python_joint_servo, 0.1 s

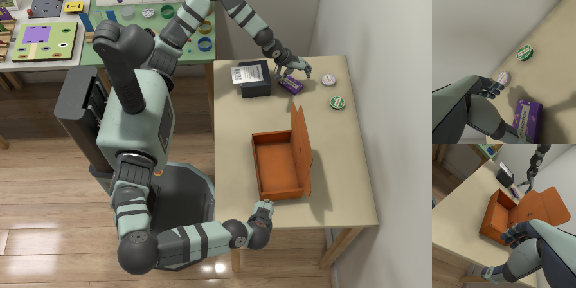R joints 155 50 18 111 21 -44 -100, 435 -235 962, 1 1 -100, 18 98 1, 55, tips 13 6 105, 17 73 105, 4 74 106, -10 74 102. L joints 143 35 8 111 26 11 -15, 529 350 875, 1 0 -100, -96 -29 -1, 81, tips 12 10 103, 18 -88 104, 3 -89 105, -10 -90 102. Torso joints 656. Base. Camera 422 -620 2155, -11 46 -88, 99 12 -5
right.servo_j([2.710, 0.870, 0.312, 1.940, 0.362, -0.765, -1.747])
right.gripper.move(0.055)
right.move_thumb(0.013, 0.006, 0.105)
right.move_index(0.017, 0.073, 0.105)
right.move_middle(0.004, 0.074, 0.106)
right.move_ring(-0.010, 0.074, 0.102)
left.servo_j([2.497, 0.615, 0.134, 1.929, 0.458, 0.194, -0.269])
left.gripper.move(0.081)
left.move_thumb(0.012, 0.010, 0.103)
left.move_index(0.018, -0.088, 0.104)
left.move_middle(0.003, -0.089, 0.105)
left.move_ring(-0.010, -0.090, 0.102)
torso.move(0.656)
base.move(0.000, 0.000, 0.000)

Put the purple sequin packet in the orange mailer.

right.servo_j([2.709, 0.870, 0.312, 1.939, 0.362, -0.764, -1.747])
right.move_thumb(0.013, 0.005, 0.104)
left.servo_j([2.461, 0.540, 0.180, 1.932, 0.613, 0.212, 0.025])
left.gripper.move(0.080)
left.move_thumb(0.013, 0.011, 0.103)
left.move_index(0.018, -0.089, 0.104)
left.move_ring(-0.010, -0.090, 0.103)
